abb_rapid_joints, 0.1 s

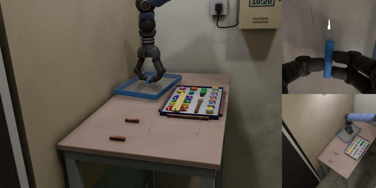R joints 85 51 -117 61 -61 11 -67, 832 -662 41, -1 0 -100, -99 16 1, 8, tips 0 -17 158, 15 13 160, -15 13 160. Torso joints 893. Base. Camera 464 622 437, 29 -90 -32, -96 -29 -5
MoveAbsJ [85.1,51.2,-117.0,61.3,-61.3,11.1,-67.2], vmax, fine, tool0;
g_MoveTo 7.8;
Set_thumb [0.0,-17.4,157.8];
Set_index [15.2,13.2,159.9];
Set_middle [-15.2,12.7,160.0];
Set_torso [893.4];
Set_base [0.0,0.0,0.0];

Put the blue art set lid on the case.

MoveAbsJ [87.2,54.1,-116.5,67.3,-62.8,8.8,-65.6], vmax, fine, tool0;
g_MoveTo 0.0;
Set_thumb [0.0,-6.7,151.4];
Set_index [15.2,4.5,155.6];
Set_middle [-15.2,3.2,155.5];
Set_base [0.1,0.0,0.0];
